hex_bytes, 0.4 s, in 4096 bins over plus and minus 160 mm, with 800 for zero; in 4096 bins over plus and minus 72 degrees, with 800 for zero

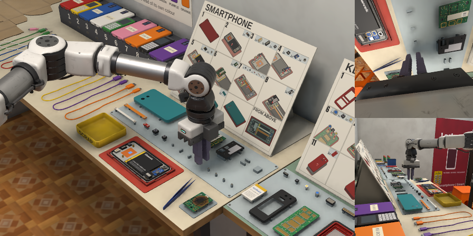R 19 906 1167, 0 100 0, 76 1 65, 13. Camera 949, -3 56 83, 100 5 0

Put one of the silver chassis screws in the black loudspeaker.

7B384D8C280B7F675DE1B
